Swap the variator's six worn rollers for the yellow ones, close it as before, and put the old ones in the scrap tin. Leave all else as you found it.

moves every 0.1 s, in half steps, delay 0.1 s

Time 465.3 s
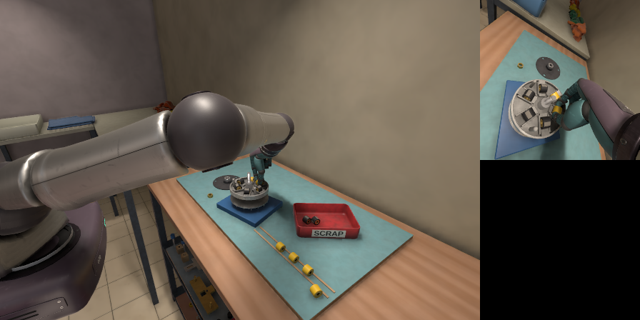C524 R513603428499600500471500596005t515532624i516559625m507545563r490543556l478542551e490528325

Rt501510497i502490497
Rt500504499i500497499
Rt500499500i500501500
Rt500497500i499503500
Rt500496500i500503500
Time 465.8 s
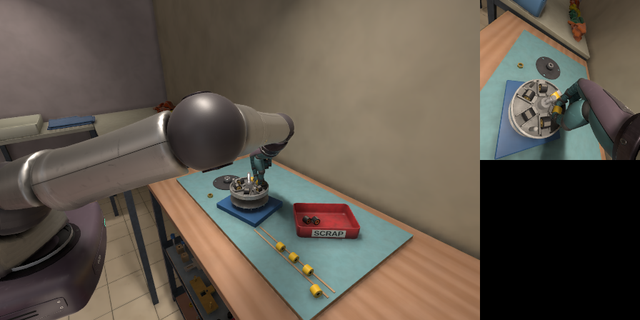C524 R513603428499600500471500596007t515531624i516560626m507545563r490543556l478542551e490528325

Ri500503500
Rt500499500i500504500m500500502r500499502l500499501
Rt500501500m500501504r500497503l501497503
R498496499m500499507r500498506l500499504
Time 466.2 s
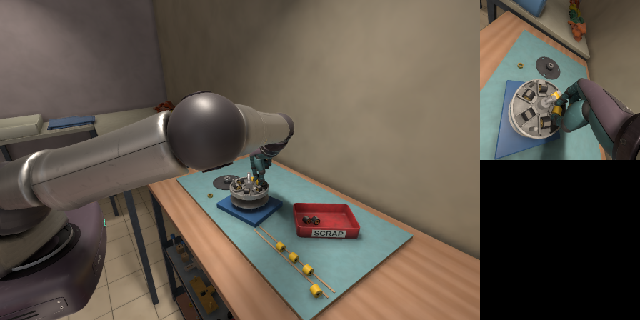C524 R513603428499600500471500596012t515527624i516563626m507545564r490542556l478542551e490528325

R498482499m499499504r500499504l500499503
R498466499500504500500m499498505r500500503l501499506
R499464494500516500500m500499504r500500502
R497470491500530500500r500500502
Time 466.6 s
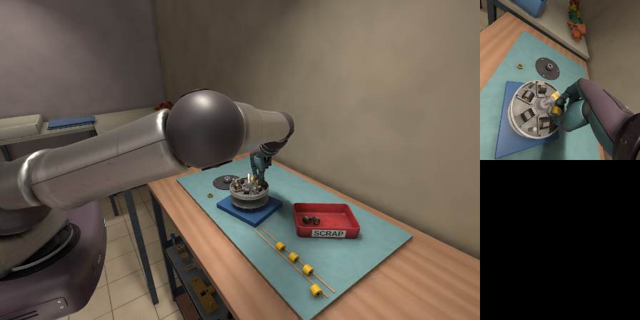C524 R513601428499600500472500596011t515529624i515566626m506544570r490540562l478540556e489527324

R497482486498542499500t500499501m500500502r500500502
R497488483500548500500m500501502r500500502
R497492483500550500500r500500502
R495492482501550498500r500500502
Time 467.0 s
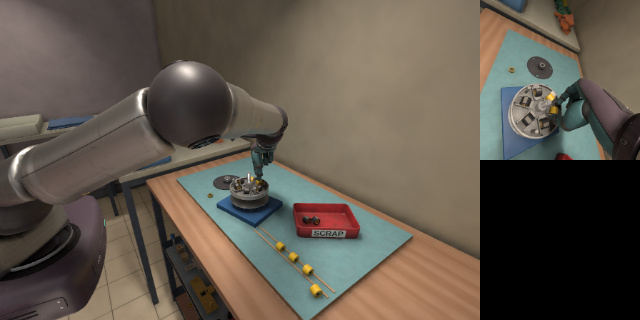C524 R513597427499600500491500600012t515528625i515566626m506543573r490540564l479539559e485518322

R496494481501550498500
R496494481501552498500
R496496481500552500500
R495498482500552500500
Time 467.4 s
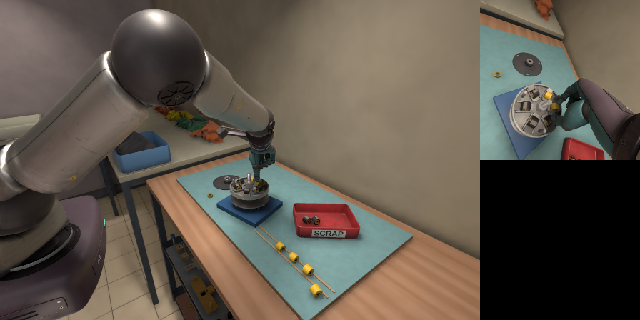C524 R512596424500600500520500598012t515528625i515566626m507544574r490540566l479539559e478505324

R495498482500550500500
R495500482500550500500
R497502483500550500500
R497504486500548500500
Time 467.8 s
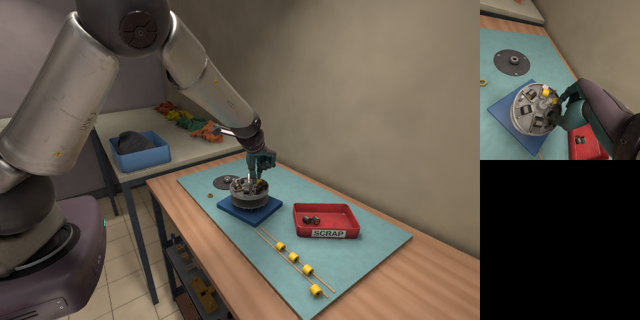C524 R512596421499600500547500588012t515528625i515566626m507544574r490540566l479539559e467492333

R498502492501536498500
hold
hold
hold
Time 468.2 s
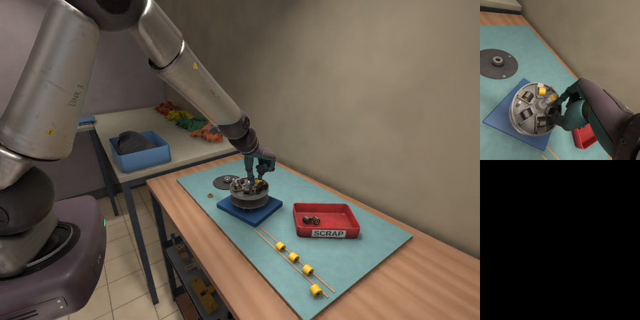C524 R511597420500600500565500576012t515528625i515566626m507544574r490540566l479539559e457485345

hold
R499498497
hold
R499500497
R499512497
R499526497
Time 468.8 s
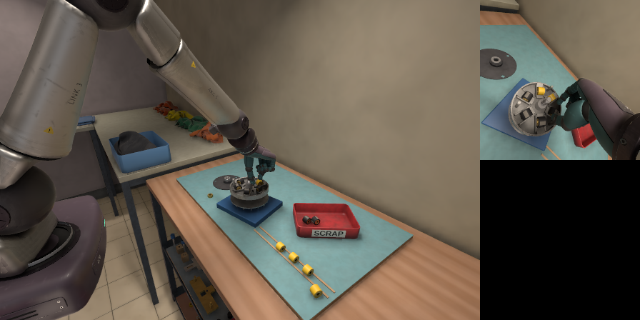C524 R511597420500600500566500575012t515528625i515566626m507544574r490540566l479539559e456484346

R499534497
R499534497
R499524497
R499512497
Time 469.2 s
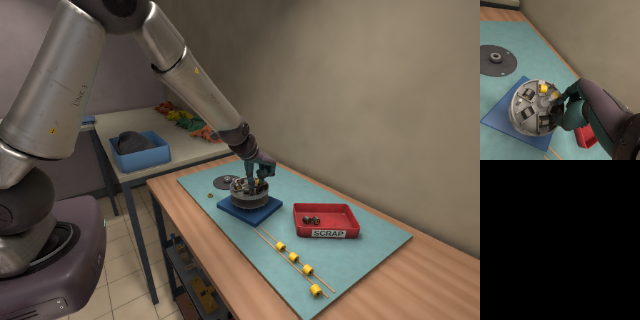C524 R512602420500600500566500575012t515528625i515566626m507544574r490540566l479539559e458486349

hold
Rt500507500i500494500
hold
Rt500507500i500494500
